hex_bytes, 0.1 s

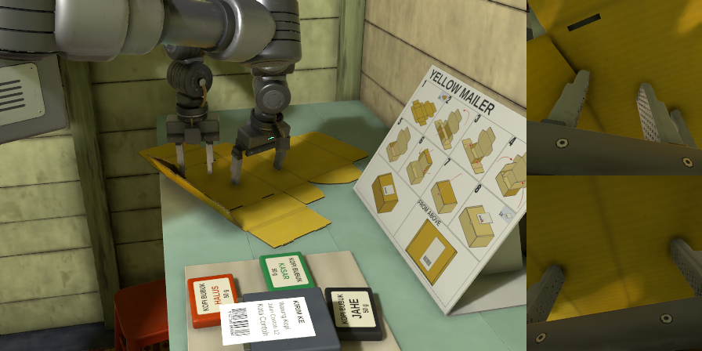R -21 555 1149, -16 97 20, -79 0 -61, 110. L -155 541 1139, 0 100 1, 100 0 7, 50. Base. Camera 571, -1 44 90, 100 1 0

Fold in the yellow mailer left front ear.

80080080080080080000C85F8118007FF7F6881E9D800800800
